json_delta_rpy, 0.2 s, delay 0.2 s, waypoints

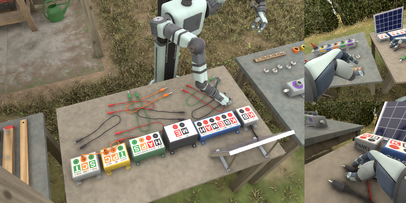R 571 0 11, -3 71 -71, 100 4 -1, 16, tips 13 19 105, 13 59 105, 5 36 63, -9 34 56. L 346 376 251, 6 -54 -84, -99 -12 0, 14, tips 13 -20 104, 13 -58 105, 6 -37 62, -9 -34 55. Base. Camera 1060 -895 1238, -49 31 -81, 54 84 0

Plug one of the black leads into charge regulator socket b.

{"right": {"position": {"x": -3.4, "y": -0.2, "z": -3.5}, "rotation": {"roll": -0.1, "pitch": -0.6, "yaw": 0.0}, "grip": 0.00, "thumb": {"thumb_x": -1.0, "thumb_y": 11.2, "thumb_z": -0.2}, "index": {"index_x": 0.3, "index_y": -12.2, "index_z": 0.0}, "middle": {"middle_x": -0.1, "middle_y": 0.0, "middle_z": 0.6}, "ring": {"ring_x": 0.0, "ring_y": 0.7, "ring_z": -0.4}}, "left": {"position": {"x": -0.5, "y": 0.3, "z": 0.1}, "grip": 0.17, "thumb": {"thumb_x": 0.0, "thumb_y": -0.1, "thumb_z": 0.0}, "index": {"index_x": -0.1, "index_y": 0.2, "index_z": 0.0}, "middle": {"middle_x": -0.8, "middle_y": 0.0, "middle_z": -0.3}, "ring": {"ring_x": 0.0, "ring_y": 0.0, "ring_z": 0.1}}, "base": {"forward": 0.0, "left": -0.4, "turn_left": 0.0}}
